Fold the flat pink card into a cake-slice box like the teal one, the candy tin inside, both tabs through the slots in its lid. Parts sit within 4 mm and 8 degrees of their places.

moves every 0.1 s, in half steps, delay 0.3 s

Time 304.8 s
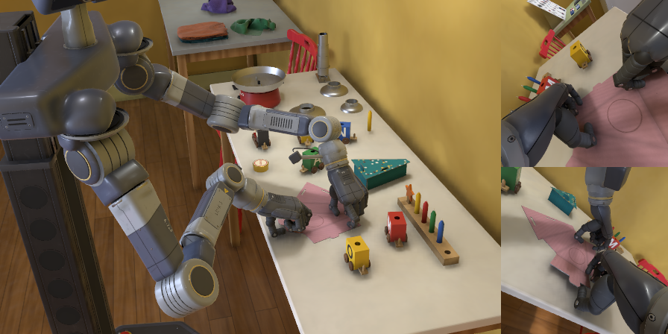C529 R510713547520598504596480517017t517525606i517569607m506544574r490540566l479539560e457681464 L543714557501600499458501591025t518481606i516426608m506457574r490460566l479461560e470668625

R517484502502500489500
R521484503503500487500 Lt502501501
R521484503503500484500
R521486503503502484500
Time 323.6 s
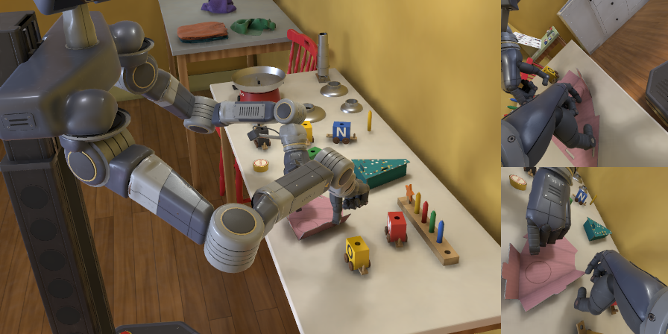C529 R539699544499600504547497588017t517524606i517569607m506544574r490540566l479539560e481648458 L513709574501600498488502599029t516482606i515419609m506457574r490460566l478461559e450675641

R439476497490528512500e505462491 L512500566496504499500t500499500i500501499m500499500r499500500l501500500e496488517
R435484505488528511500e511464502 L510504553496502499500t500496499i501508497m500500499r500500499l501500499e498488514
R433488511487528512500e515472513 L507506535t500502501i500501500m500500501r500500501l500500501
R434490509488528511500e515476516 L503504518
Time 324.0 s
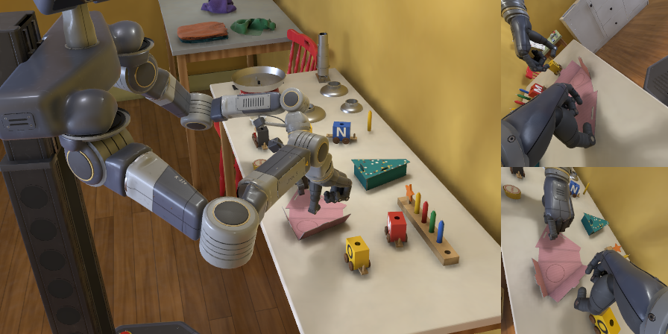C529 R526691541490599498564508576017t517524606i517569607m506544574r490540566l479539560e479640452 L517709590501600493491507599024t516479606i516424608m506457574r490460566l478461559e447674645

R448492505491522508500 L500502506500500500500i499497501
R462494504493516508500
R479496503 Li500499500
R492498501499502502500 Lr500500499
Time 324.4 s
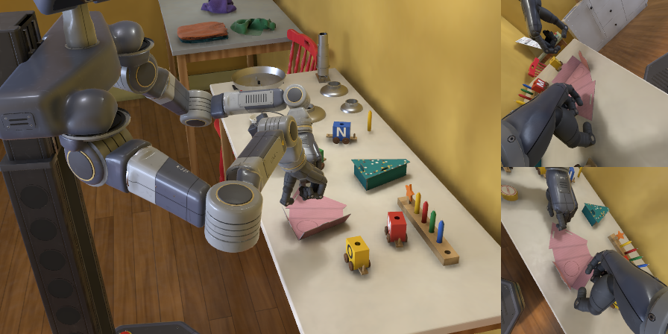C529 R512689543481598492577520560017t517524606i517569607m506544574r490540566l479539560e482633453 L518710596501600492491509599023t516480606i516427608m506457574r490460567l478461560e446673647

hold
hold
L497500500
hold
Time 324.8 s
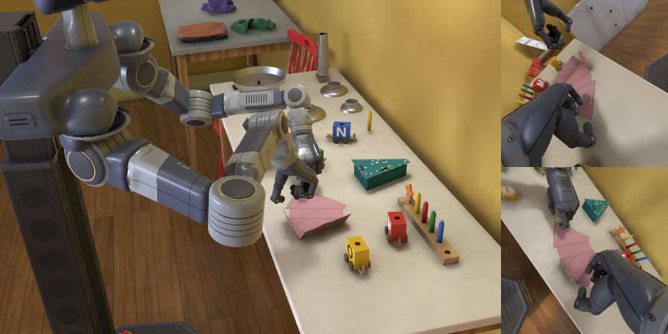C529 R508688543478597491580523555017t517524606i517569607m506544574r490540566l479539560e483632455 L519710596501600491491509599024t517480607i516426608m506457574r490460566l478461560e446673647

hold
L498500499
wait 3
Rt500499502i500502503m500500501
Rt501494509i500509511m499501512
Rt501482516i501522517m499514534
Rt501472516i504530514m499537547
Rt498471508i505523506m501558538
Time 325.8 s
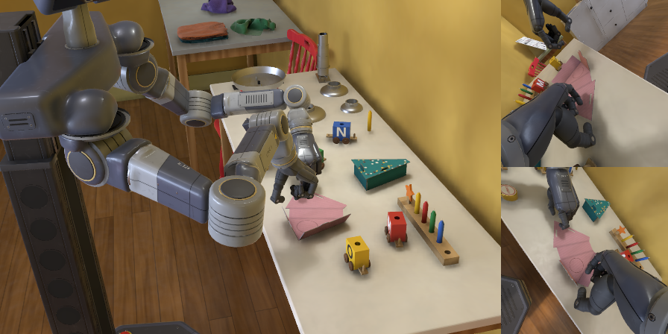C529 R508688543478597491580523555018t517524607i517570609m506543575r490540566l479539560e483632455 L518710596501600491491509599024t517480607i516426608m506457574r490460566l478461560e446673647

Rt499481501i504511500m501544518
Rt498491498i504505499m501527502
Rt498496499m501512499
Ri502506498
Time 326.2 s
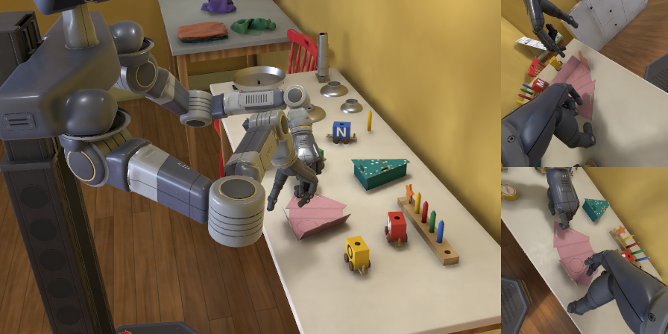C529 R508688543478597491580523555085t517494625i521602625m505587626r490540566l479539560e483632455 L518710596501600491491509599024t517480607i516426608m506457574r490460566l478461560e446673647

hold
hold
R500528497500502500500 L500502497
R500556494503502500500 L501504493499500502500
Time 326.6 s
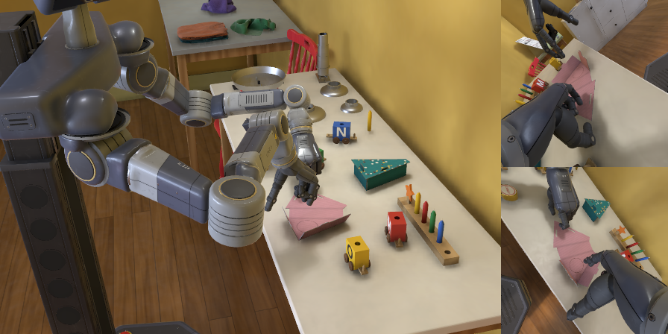C529 R508688543478597491580523555096t515488623i524603625m507605625r490540566l479539560e483632455 L518710596501600491491509599024t517480607i516426608m506457574r490460566l478461560e446673647

R500564494e490536496 L501508493
R500560497e495528503 L500508497
R498546499e498520506 L500510500
R497532500 L497510500
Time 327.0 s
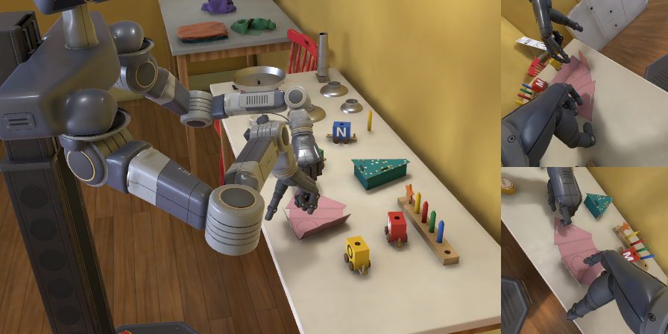C529 R508696543478597492580523555096t515488623i524603625m507606625r490540566l479539560e482636455 L519711595501600491491509599024t517480607i516426608m506457574r490460566l478461560e447673646

R498522499 L497510497
R498516499 L498508496
L498504493
L498502487
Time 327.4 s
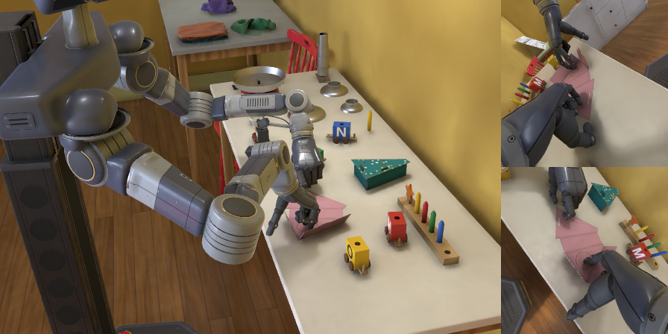C529 R509706543478597492580523555096t515488623i524603625m507606625r490540566l479539560e481641455 L519713595501600491491509599024t517480607i516426608m506457574r490460566l478461560e447673646

Rm499502501 L497502485
R497506497 L497502485
Rm499503501 L496500489
Rm500504500 L497496492
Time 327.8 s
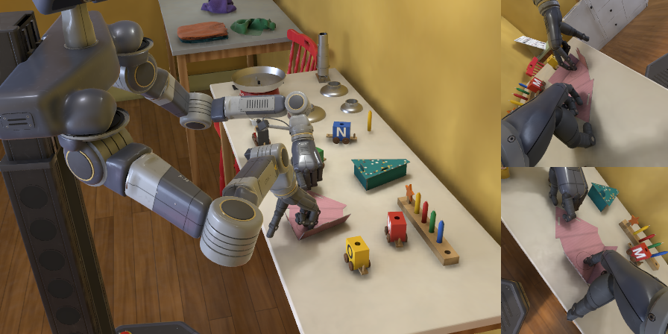C529 R509707543480598493581521555096t515488623i524603625m507605625r490540566l479539560e481642455 L519714594501600491491509599024t516480606i516426608m506457574r490460566l478461560e447674645

L498486493
Rm501505500 L500474494t500499499
L498464493
Rm501506500 L498460487t500498498
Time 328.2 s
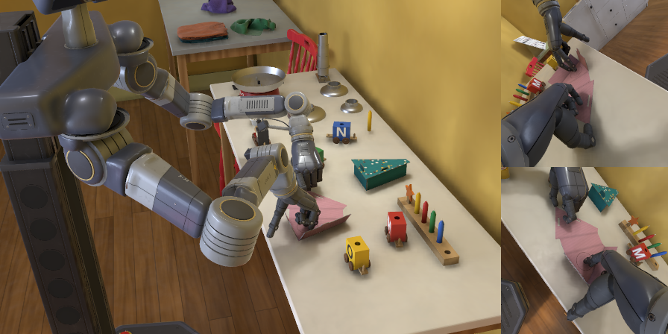C529 R509706543480598493581521555096t515488623i524603625m506604625r490540566l479539560e481642455 L519714593501600491491509599026t516482607i516426608m506457574r490460566l478461560e447674645

L497456482
Rm501506500 L497456476t501498498
Rm501507500 L496456470t500498499e519482506
L496458465
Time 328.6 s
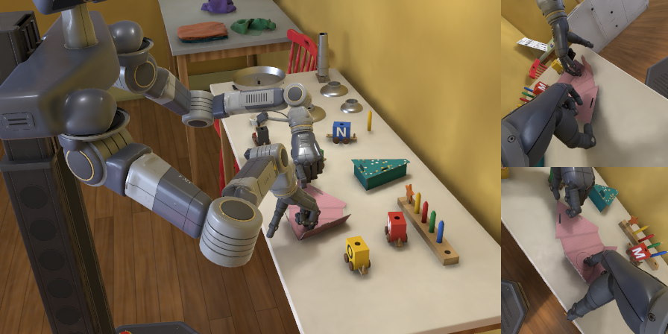C529 R509706543480598493581521555096t515488623i524603625m506605625r490540566l479539560e481642455 L519705591501600491491509599026t517482606i516426608m506457574r490460566l478461560e449672646

Rm501507499 L494464461504500501500t500498499
L494470458507500501500
Rm501508499 L495476456509500502500
L495482456509500502500
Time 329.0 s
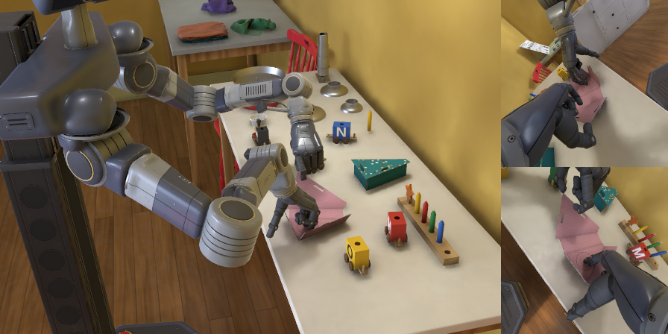C529 R509706543480598493581520555096t515488623i524603625m506605626r490540566l479539560e481642455 L518696585501600493491507599025t517481606i516426608m506457574r490460566l478461560e453668647

L494486458507500501500t501500500
L496492462508502499500t501501501
Rm501508499 L495496469510500501500t502501501
L496500480507500501500
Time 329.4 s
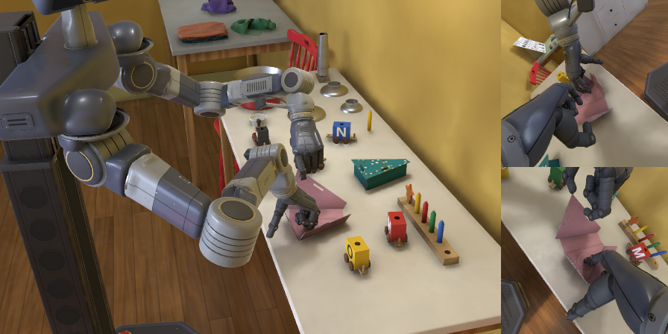C529 R509706542480598493581520555096t515488623i524603625m506605625r490540566l479539560e481642455 L517691577500600499491501600023t517479605i516425608m506457574r490460566l478461560e459665644

Rm500509499 L499508510497500500500t503502501
L501514538487500500500e467516517
L501522548484500500500e460522519
L502528544487500500500e464522511
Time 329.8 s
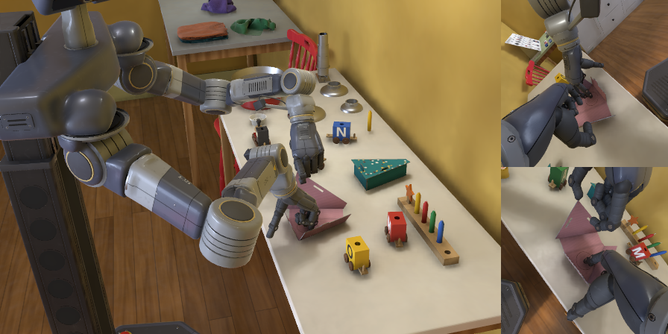C529 R509706542480598493581520555096t515488623i524603625m507605625r490540566l479539560e481642455 L517690573500600504491496600023t517479605i516425608m506457575r490460566l478461560e462663643

L501528535490500499500
Rm501508498 L501528530490500499500t499505503i499496501
L499520528t498508505i498493505
L503510527497500500500t498508505i499494504
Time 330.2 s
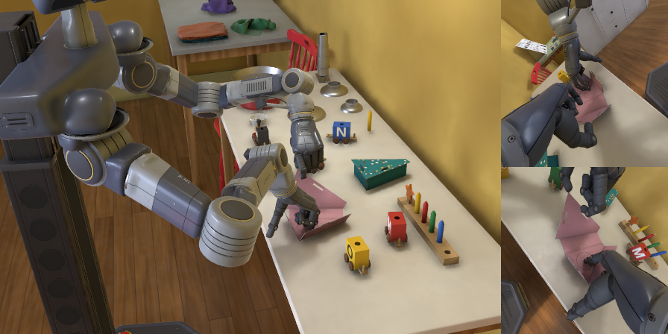C529 R509706543480598493581520555096t515488623i524603625m506606626r490540566l479539560e481642455 L518694583500600495491505599025t519481606i516425608m506457575r490460566l478461560e456666646

L521504513490498499500t497504503
R498506499497500503500 L539506491481496497500t498500500
L552518479479496497500
L556530477479496497500
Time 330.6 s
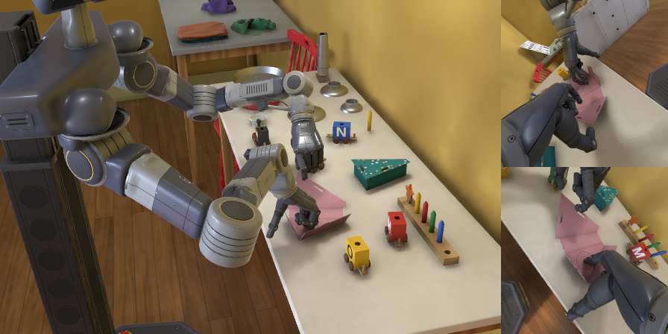C529 R509706542480598493581521555096t515488623i524603625m506607625r490540566l479539560e481642455 L520697588501599488491512599037t517490611i515419612m506457575r490460566l478461560e452669646

Rm500507500 L553536472480492496500t500499500
L546538465483490496500
Rm500507500 L533536462489492498500
L519530463493496499500e511506481
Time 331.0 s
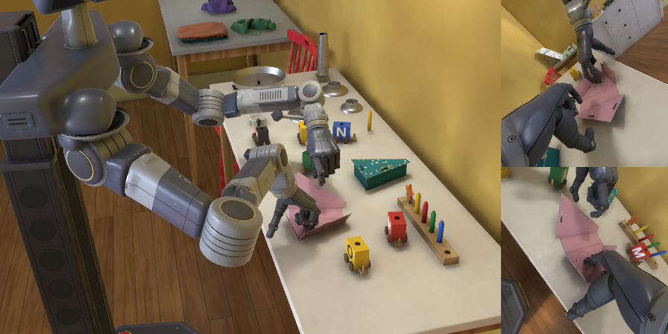C529 R509707542480598493581521555096t515488623i524603625m507607625r490540566l479539560e481642455 L532703582503596472487528595036t515488611i515419612m506457575r490460566l478461560e457671639

L507518477497498497500
Rm500507499
hold
Rm500506499
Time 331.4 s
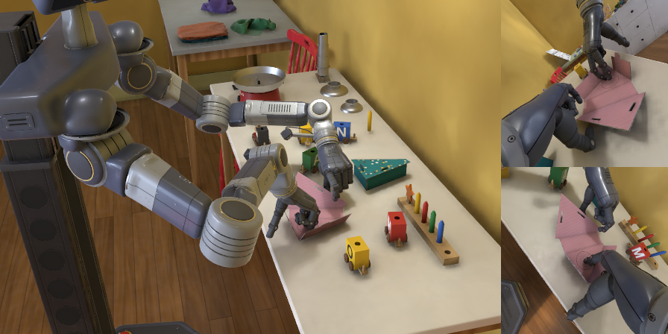C529 R509706542480598493581520555096t515488623i524603625m507607625r490540566l479539560e481642455 L537709575505594466484534593035t515488611i515419612m506457575r490460566l478461560e460673635

L498500499
L499500486500498500500
L497500473500496500500
L495498472
L497494476
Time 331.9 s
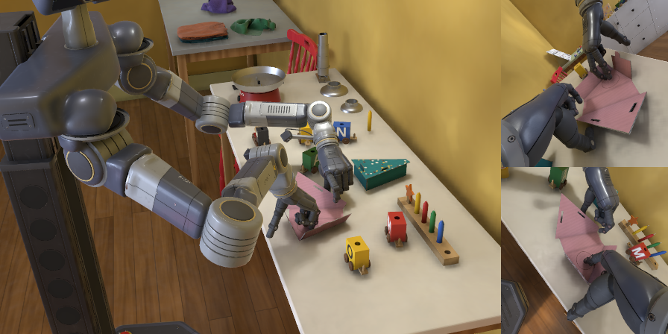C529 R509706542480598493581520555096t515488623i524603625m507607625r490540566l479539560e481642455 L537709575506594466484534592035t515488611i515419612m506457575r490460566l478461560e459673635

Rm499506499 L498490477
L498486477
L497482479
L497478479
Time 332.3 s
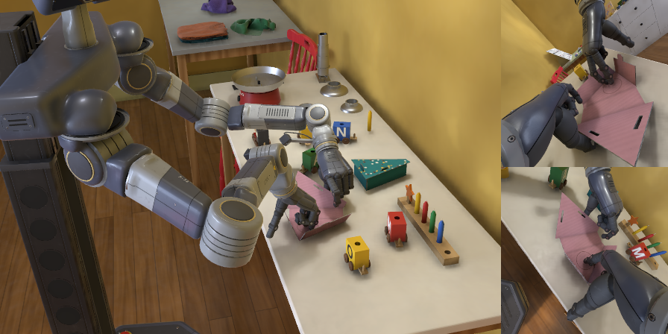C529 R509706542480598493581520555096t515488623i524603625m507607625r490540566l479539560e481642455 L537709569506594466482534592035t515488611i515419612m506457575r490460566l478461560e459674633

L497476476
L497476473
Rm500505500 L496476470t500499500
L496478468e511490496
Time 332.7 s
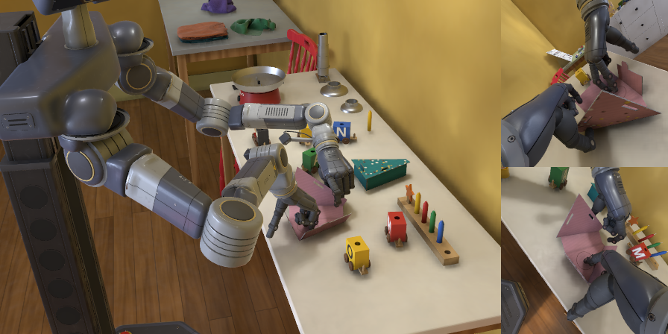C529 R509706543480598493581520555096t515488623i524603625m506607625r490540566l479539560e481642455 L537705565507594466482534592035t515488611i515419612m506457575r490460566l478461560e460673633

L496484465e512490495
L498492466
L497498473
L497504482
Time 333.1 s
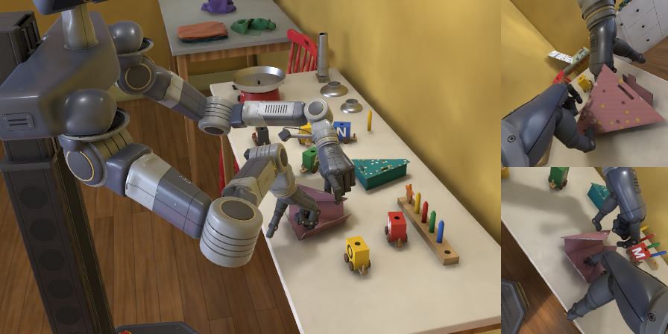C529 R509706543480598493581521555096t515488623i524603625m506607625r490540566l479539560e481642455 L536700559507594466482534592035t515488611i515419612m506457575r490460566l478461560e462672632

Rm500505500 L500506503
L502506525
L502508541
L502508547
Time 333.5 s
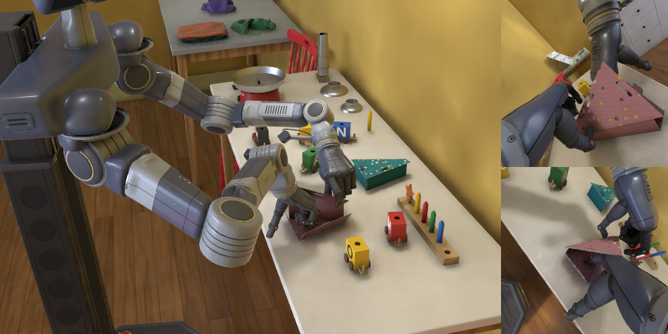C529 R509706543480598493581520555096t515488623i524603625m506607625r490540566l479539560e481642455 L536699553506594467482534592035t515487611i515419612m506457575r490460566l478461560e464671630

R498502499 L502498547
R498492499m500505499 L502484541
R498472499m500504499 L502468531
R497446500m500498500 L500454521e507478519
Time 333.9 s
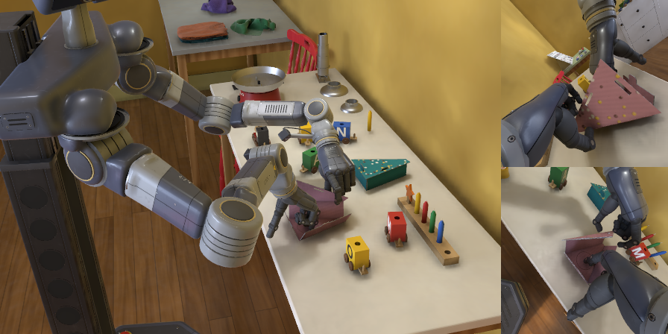C529 R509706543480598493581520555096t515488623i524603625m506607625r490540566l479539560e481642455 L536700560507594466482534592035t515487611i515419612m506457574r490460566l478461560e462672632

R497422500m500496500 L495434524
R495410496m500496500e508450499 L488420532502498501500
R490416481499498502500e499450489 L473424540504496501500
R485426466497494503500e487458473 L458436548506494502500
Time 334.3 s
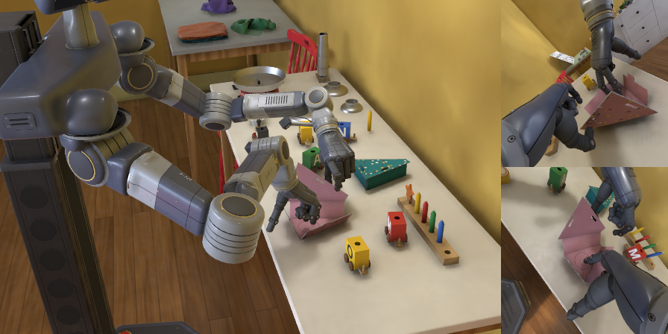C529 R509700542479597492581522555096t515488623i524603625m506611625r490540566l479539560e481639454 L537694567507594466482535592035t515487611i515419612m506457575r490460566l478461560e462670636

R477440444496490502500 L449442553506494502500
R469454426493490502500 L444446552506494502500
R466462417492490503500 L453456542506494502500
R467462416493488505500e442482442 L468470531504496501500
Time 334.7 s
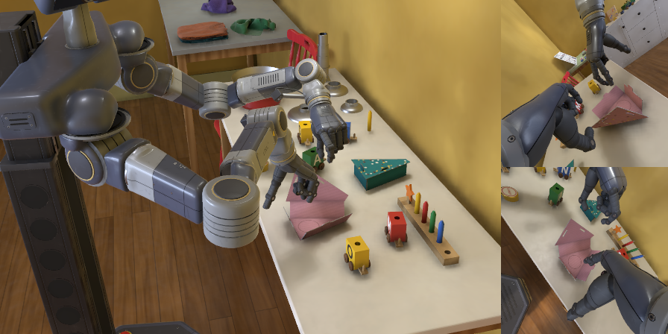C529 R507682538478597491579523556096t515488623i524603625m506607625r490540566l479539560e481629451 L532678577507595469479532592035t515487611i515419612m506457575r490460566l478461560e459665644

R470464419495488503500e438482444 L484484515
R472468426495488503500e441488455
R476476445495492503500e455492469 Le503496500
R483484464496496502500e472496481
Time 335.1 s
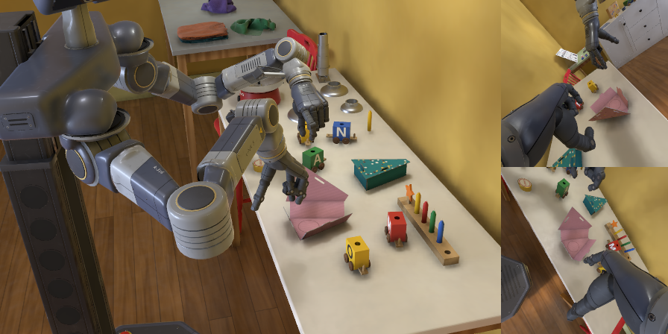C529 R499672518478596483573528562096t515488623i524603625m506607625r490540566l479539560e465623435 L522668587508596473475528593035t515487611i515419612m506457575r490460566l478461560e453664651

R492492482e488496495
hold
hold
hold
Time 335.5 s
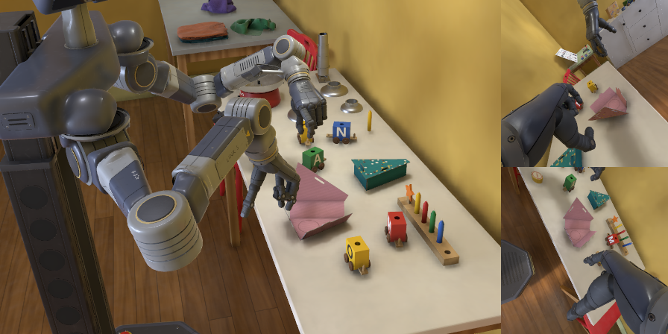C529 R495667507478595479570530565096t515488623i524603625m506607625r490540566l479539560e458622430 L522668587507596473475528593035t515487611i515419612m506457575r490460566l478461560e453663651

hold
R497500500500498500500
Lt500501501i500499502
Lt501505506i501493508m499499511
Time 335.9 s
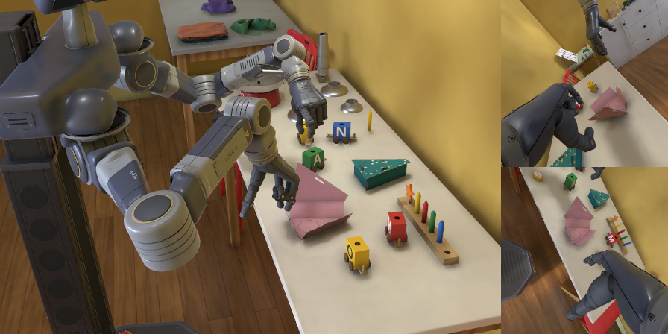C529 R495667507477595479570531565096t515488623i524603625m506607625r490540566l479539560e458622430 L522668587507596473475528593035t515487611i515419612m506457575r490460566l478461560e453663651

Lt502513511i503484512m499486534
Lt501519511i505480510m499463547
Lt497519506i507484504m501442538
Lt502513502i503493501m501455519
